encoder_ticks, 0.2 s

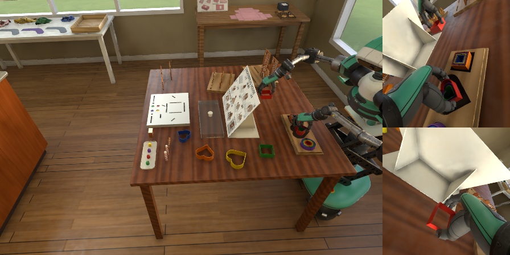R joints 92 62 -73 108 60 -74 51, 590 -243 106, 0 2 -100, 100 -7 0, 61, tips 15 8 125, 24 83 125, 6 84 126, -10 42 56, -22 42 51. L joints 97 55 -90 128 67 -55 30, 446 50 49, 0 0 -100, -66 75 0, 56, tips 15 -10 124, 24 -81 125, 6 -81 125, -10 -43 56, -22 -42 51. Torso joints 168. Base. Camera 1130 1071 1033, -1 -73 -68, -100 4 -3
3094,2751,1217,3278,2729,1211,2633,61,15,8,125,24,83,125,6,84,126,-10,42,56,-22,42,51,3147,2673,1028,3504,2805,1419,2394,56,15,-10,124,24,-81,125,6,-81,125,-10,-43,56,-22,-42,51,168,0,0,2048

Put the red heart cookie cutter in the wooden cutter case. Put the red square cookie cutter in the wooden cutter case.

3094,2751,1217,3278,2729,1211,2633,46,16,20,124,24,77,125,7,78,125,-10,42,56,-22,42,51,3134,2671,1021,3501,2783,1426,2405,42,15,-22,124,23,-76,125,6,-76,124,-10,-43,56,-21,-42,51,168,0,0,2048
